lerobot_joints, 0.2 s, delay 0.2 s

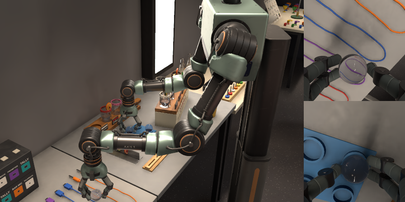R joints 7 -2 77 -1 -84 9, 451 -224 30, 0 1 -100, 99 -16 -1, 36, tips 0 -27 145, 12 26 146, -12 25 146. L joints 19 10 75 9 -94 -2, 517 317 111, 0 1 -100, -100 -1 0, 35, tips 0 25 145, 12 -27 146, -12 -26 147. Torso joints 943. Base. Camera 293 1176 970, 3 -88 -48, -100 -3 0
{"right_j1.pos": 7.0, "right_j2.pos": -1.6, "right_j3.pos": 77.0, "right_j4.pos": -1.2, "right_j5.pos": -84.2, "right_j6.pos": 9.4, "right_grip.pos": 28, "right_thumb_x.pos": 0.0, "right_thumb_y.pos": -26.9, "right_thumb_z.pos": 145.0, "right_index_x.pos": 11.5, "right_index_y.pos": 26.2, "right_index_z.pos": 146.1, "right_middle_x.pos": -11.5, "right_middle_y.pos": 25.4, "right_middle_z.pos": 145.9, "left_j1.pos": 18.6, "left_j2.pos": 10.2, "left_j3.pos": 75.3, "left_j4.pos": 9.0, "left_j5.pos": -94.3, "left_j6.pos": -2.3, "left_grip.pos": 28, "left_thumb_x.pos": 0.0, "left_thumb_y.pos": 25.5, "left_thumb_z.pos": 145.4, "left_index_x.pos": 11.5, "left_index_y.pos": -26.6, "left_index_z.pos": 146.4, "left_middle_x.pos": -11.5, "left_middle_y.pos": -26.3, "left_middle_z.pos": 146.5, "t1.pos": 943.1, "forward.pos": 0.0, "left.pos": 0.0, "turn_left.pos": 0.0}

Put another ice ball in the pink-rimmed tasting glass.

{"right_j1.pos": 6.7, "right_j2.pos": -1.7, "right_j3.pos": 79.1, "right_j4.pos": -1.3, "right_j5.pos": -85.9, "right_j6.pos": 9.4, "right_grip.pos": 16, "right_thumb_x.pos": 0.0, "right_thumb_y.pos": -21.5, "right_thumb_z.pos": 143.6, "right_index_x.pos": 11.5, "right_index_y.pos": 20.6, "right_index_z.pos": 145.6, "right_middle_x.pos": -11.5, "right_middle_y.pos": 20.8, "right_middle_z.pos": 145.3, "left_j1.pos": 18.6, "left_j2.pos": 10.2, "left_j3.pos": 75.4, "left_j4.pos": 9.0, "left_j5.pos": -94.3, "left_j6.pos": -2.3, "left_grip.pos": 16, "left_thumb_x.pos": 0.0, "left_thumb_y.pos": 19.9, "left_thumb_z.pos": 144.4, "left_index_x.pos": 11.5, "left_index_y.pos": -21.0, "left_index_z.pos": 145.0, "left_middle_x.pos": -11.5, "left_middle_y.pos": -21.6, "left_middle_z.pos": 145.6, "t1.pos": 943.2, "forward.pos": -0.1, "left.pos": -0.1, "turn_left.pos": 0.0}
